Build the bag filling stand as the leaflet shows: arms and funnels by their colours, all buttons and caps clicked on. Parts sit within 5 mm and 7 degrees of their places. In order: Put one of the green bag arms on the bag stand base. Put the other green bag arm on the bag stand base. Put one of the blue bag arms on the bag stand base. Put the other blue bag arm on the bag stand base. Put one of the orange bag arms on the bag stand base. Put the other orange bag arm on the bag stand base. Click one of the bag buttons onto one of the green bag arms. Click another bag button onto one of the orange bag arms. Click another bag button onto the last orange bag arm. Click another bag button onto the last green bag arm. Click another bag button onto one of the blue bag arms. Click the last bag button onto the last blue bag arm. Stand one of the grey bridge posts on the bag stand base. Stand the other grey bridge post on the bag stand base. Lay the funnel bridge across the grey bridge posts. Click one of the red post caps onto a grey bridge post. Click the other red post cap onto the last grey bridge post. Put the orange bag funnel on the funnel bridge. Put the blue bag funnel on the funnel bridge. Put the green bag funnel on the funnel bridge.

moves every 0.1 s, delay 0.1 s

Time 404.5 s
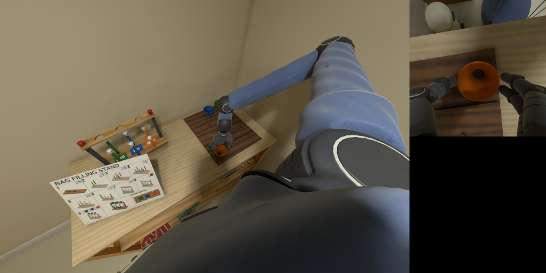C553 R527692376501600501405501467092t500443676i515558678m485557678e618551389 E469553

Ri500495500m500495500
Rt500502500i500495500m500495500
Rt500505500i500495500m500495500
Rt500500501i500495500m500499500
Rt500503500i500498500m500498500
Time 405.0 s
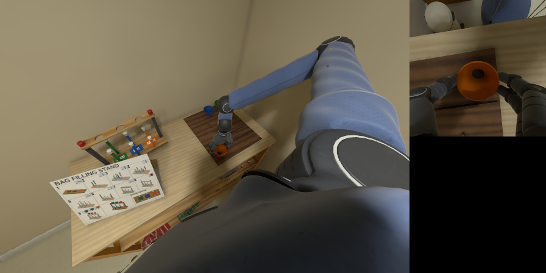C553 R527692376501600501405501467084t500445676i515551678m485552678e618551389 E469553

Rt500506500i500496500m500496500
Rt500509500i500496500m500495500
Rm500495500
Ri500494500m500494500
hold
Rm500493500
R499497498
R499486498e511499495
R498472499
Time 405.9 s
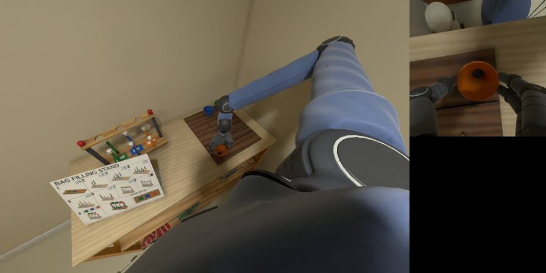C553 R527691375501600501405501467082t500446677i515551678m485551678e618550388 E469553

R494455499
R488442501500502500500
R484436501500503499500
R482434501500504499500e496470502
R481433502500505499500e492467503
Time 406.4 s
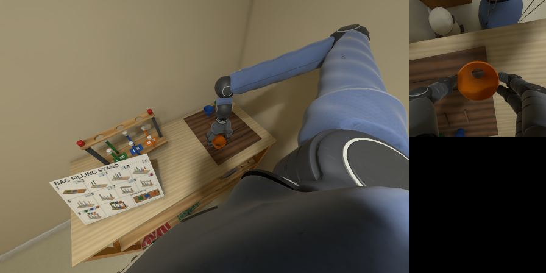C553 R522664376500600501405500470082t500446677i515551678m485551678e621542387 E469553

R480433503500505499500e491467503
R480434502499505499500e491469502
R478434502499505499500e488469503
R474436503500505499500e482468505
R469439504500505499500e476464506
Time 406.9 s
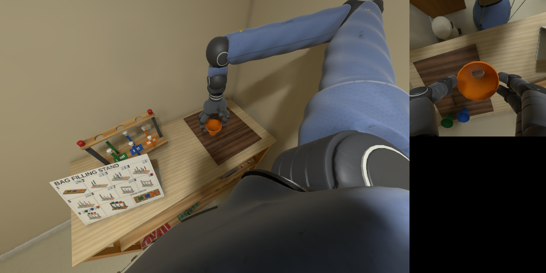C553 R512630378500600501402500479082t500446677i515551678m485551678e616525388 E469553

R462443505499505499500e469466508
R455447506499505500500e463465508
R448456508500504500500e456468510
R444464509500504500500e450468509
R440474509500505500500e445459504
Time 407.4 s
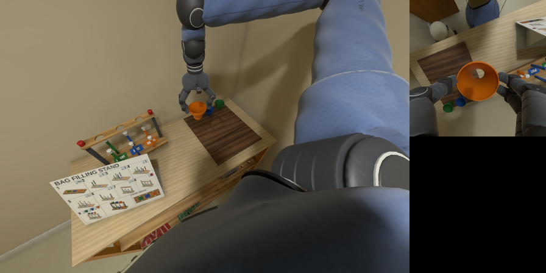C553 R489603383500600501401500488082t500446677i515551678m485551678e596505393 E469553

R438481509500505500500e443461502
R437489509500505500500e442479505
R435495510501505501500e441489506
R436500511501504501500e440483499
R437502511501504501500e441485497
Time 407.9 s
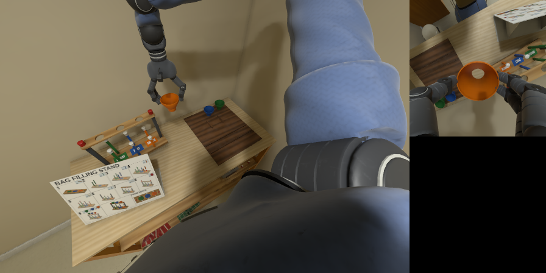C553 R456596389501600500400501497082t500446677i515551678m485551678e563489396 E469553

R436504510501505501500e441497499
R435506510501505501500e440507501
R436511510501505501500e441512500
R436517511501505502500e441514498
R441526509501504501500e441509492
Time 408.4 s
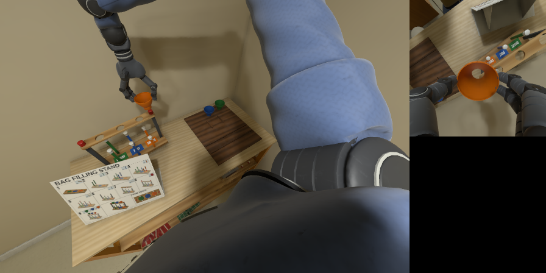C553 R422600396501600500400501506082t500446677i515551678m485551678e529486394 E469553

R449533508501503501500e446511491
R466535505e463519497
R484533502e482524504
R497526500e494520506
R501516500
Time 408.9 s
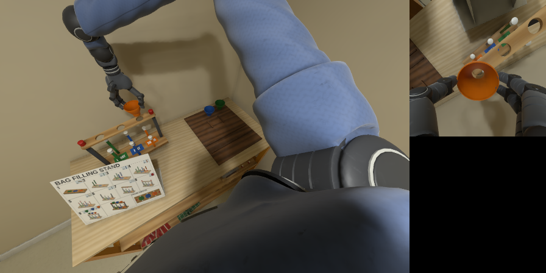C553 R404617399501600500400501510082t500446677i515551678m485551678e506493391 E469553

R501508499
R500505498
hold
hold
hold
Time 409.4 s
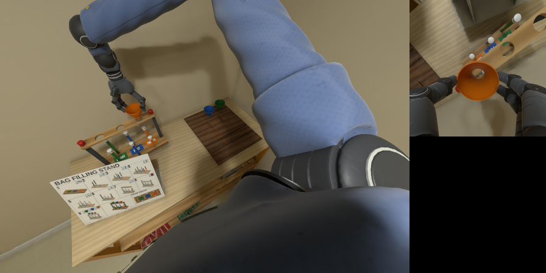C553 R403621399500600501400500510082t500446677i515551678m485551678e505496392 E469553

hold
hold
hold
hold
R499499498
R499501498
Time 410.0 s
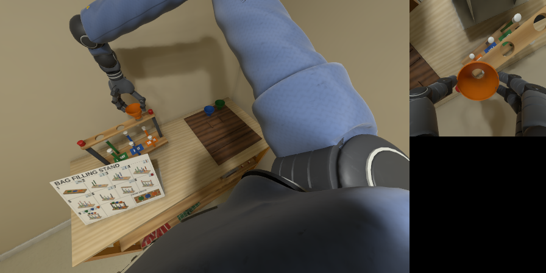C553 R403621399500600501400500510082t500446677i515551678m485551678e505496392 E469553

R499503499
R500504500
R500504500500500501500
R500504499
R500503498
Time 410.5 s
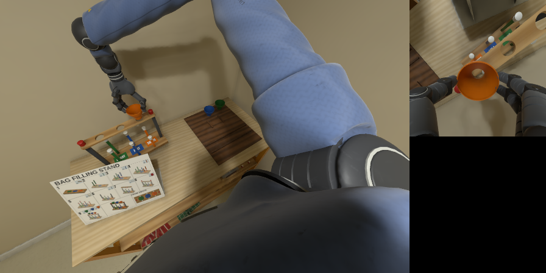C553 R403623400500600501400500510082t500446677i515551678m485551678e506498393 E469553

R500503498
R499504498
R499504498
R500504498
R500503498
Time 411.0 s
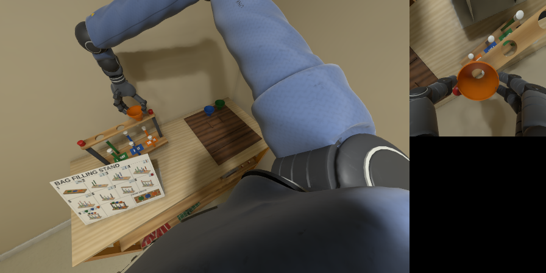C553 R403626400500600501400499510082t500446677i515551678m485551678e505499394 E469553

R500503498
R500503499
R500504499
R499504498
R499504498
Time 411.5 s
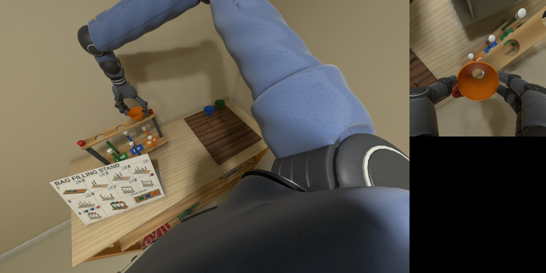C553 R403629400500600501400499510082t500446677i515551678m485551678e505502394 E469553

R500504498e496503500
R500504498
hold
hold
R500499498
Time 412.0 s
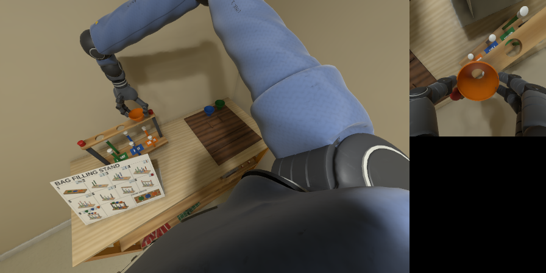C553 R403631400500600501400500510082t500446677i515551678m485551678e504502394 E469553

hold
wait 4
R499498499t500505500i500497500m500496500
Rt500501500i500499500m500499500
Rt500499500i500501500m500501500
Rt500497500i500503500m500503500
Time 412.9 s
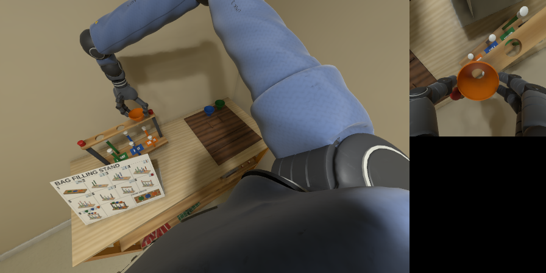C553 R403631400500600501400500510084t500445677i515551678m485551678e504502394 E469553

Rt500498500
hold
R500496498t500496500i500505500m500505500
R501486498t500495500i500507500m500507500
R504474500
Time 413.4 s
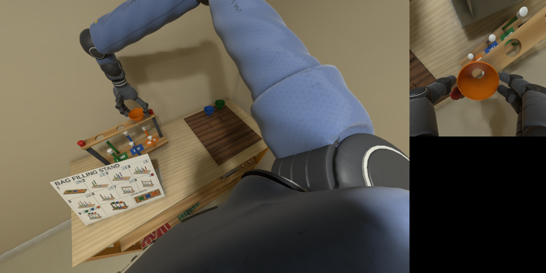C553 R403630400500600501400499510092t500441677i515556678m485556678e505502394 E469553

R517465510500502500500
R533462521500505499500e532480502
R544467530499509499500e541484505
R549475534500512500500e545492507
R552483536500514500500e546497507
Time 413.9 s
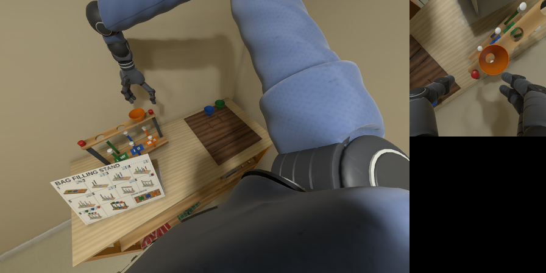C553 R418613411499600501402499519099t500438677i515560678m485560678e519493395 E469553

R553488536500514499500e545500506
R552491537500514499500e543502505
R553494537500514499500e542506505
R553496536500514499500e541505503
R554498537500514499500e539507502
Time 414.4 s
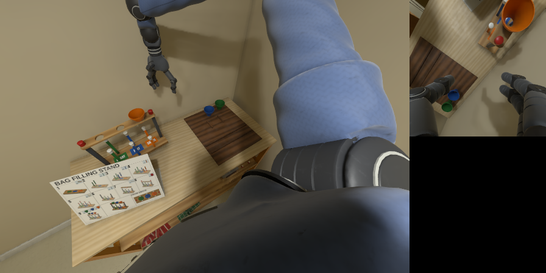C553 R447609431500600500410500544099t500438677i515560678m485560678e545492398 E469553

R554500537500514499500e537509502
R553504537501514499500e535512502
R552510536501514499500e532514502
R551517534501514499500e528517502
R548525533501514500500e523522504
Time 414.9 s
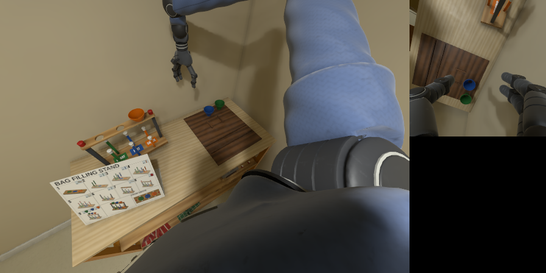C553 R476612451500600500425500566099t500438677i515560678m485560678e565496398 E469553

R545533531501514500500e520526505
R539542527501514500500e515531507
R535548523501514500500e512533507
R529554518501514499500e506536508
R523557514501514500500e503537508
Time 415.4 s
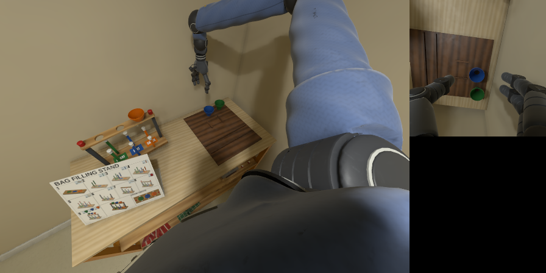C553 R498634466500600500444500583099t500438677i515560678m485560678e577509400 E469553

R520560513501514500500e499538508
R520560512501513500500e496540508
R518559510501511500500e495541507
R515556509501508501500
R509547506501505501500e498540504
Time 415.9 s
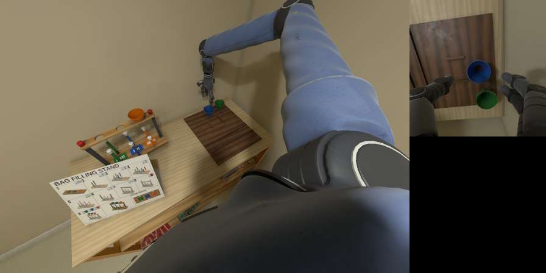C553 R509666474501600499465501594099t500438677i515560678m485560678e577528403 E469553

R504536502e496536503
R500522499
R499512498
R499506498
R499502498e498513501
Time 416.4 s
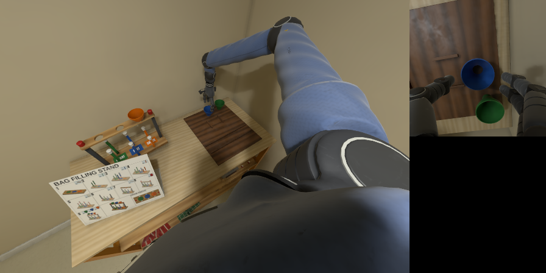C553 R511681475500600500468500595099t500438677i515560678m485560678e576541404 E469553

hold
R500499498
hold
hold
hold
hold
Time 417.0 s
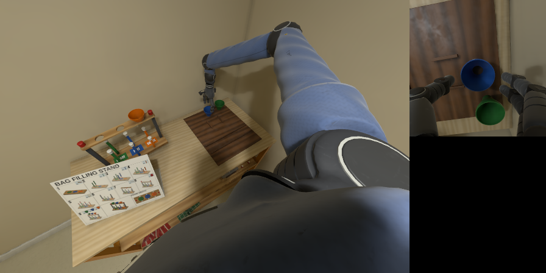C553 R511683475500600500468500595099t500438677i515560678m485560678e577544404 E469553

hold
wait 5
R500507498
R500517497501500499500
R500521497
R500518498
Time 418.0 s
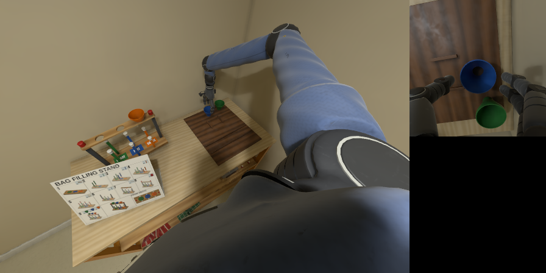C553 R511687475501600500468500595099t500438677i515560678m485560678e576546405 E469553

R500509498
R500502498
R500498498
Rt500506500i500497500m500497500
Rt500507500i500496500m500496500
